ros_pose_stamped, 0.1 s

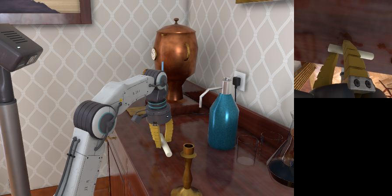R 413 235 54, 14 9 -99, 40 -92 -3, 27. Camera 98 -587 486, 29 91 -29, 95 -30 -1
pose: {position: {x: 0.4129, y: 0.2354, z: 0.0538}, orientation: {x: -0.976, y: -0.203, z: -0.076, w: 0.030}}
gripper: {position: 0.0272}

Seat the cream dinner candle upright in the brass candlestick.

pose: {position: {x: 0.4173, y: 0.2254, z: 0.0827}, orientation: {x: -0.979, y: -0.145, z: -0.130, w: 0.055}}
gripper: {position: 0.0030}
